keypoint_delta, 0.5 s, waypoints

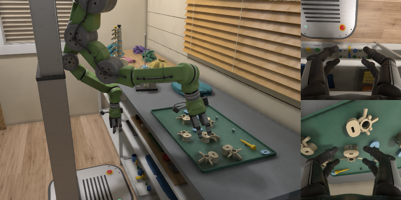R 219 511 916, 32 95 3, -10 0 99, 62, tips 18 -39 147, 18 39 147, -18 39 147, -18 -39 147. L -208 788 1403, 0 100 0, -35 0 94, 59, tips 18 38 146, 18 -38 147, -18 -38 146, -18 38 147. Base. Camera 1320, 1 39 92, 100 -2 0

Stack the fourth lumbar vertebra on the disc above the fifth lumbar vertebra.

R500500502501499496500500505t500499500i500500500m500501500r500500500 L500500500498500505501500496t500500500i500499500m500500500r500500500 B500500500
